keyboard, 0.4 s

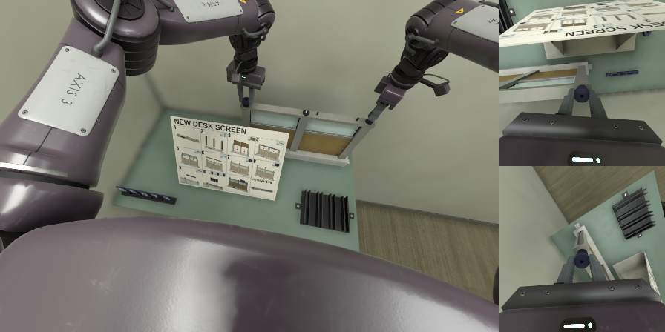R 411 467 446, 0 100 0, -60 0 -80, 28. L -11 478 526, 0 100 0, -93 0 36, 27. Base. Camera 771, 0 88 48, 100 0 0

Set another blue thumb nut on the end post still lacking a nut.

R> a1 f10 s1 x28 L> x27
